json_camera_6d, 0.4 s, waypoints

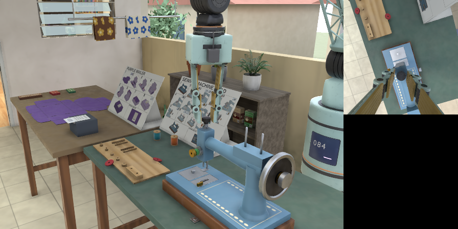R 106 -2 983, 0 95 32, 99 -6 16, 36. Base. Camera 610, -1 -95 -32
{"arm": {"position": [0.106, -0.002, 0.983], "rotation": [-0.166, -0.317, 0.934, 0.986, -0.056, 0.156], "gripper": 0.036}, "base": [0.000, 0.000, 0.000]}

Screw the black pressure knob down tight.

{"arm": {"position": [0.107, -0.003, 0.983], "rotation": [-0.698, -0.229, 0.679, 0.716, -0.226, 0.660], "gripper": 0.036}, "base": [0.000, 0.000, 0.000]}
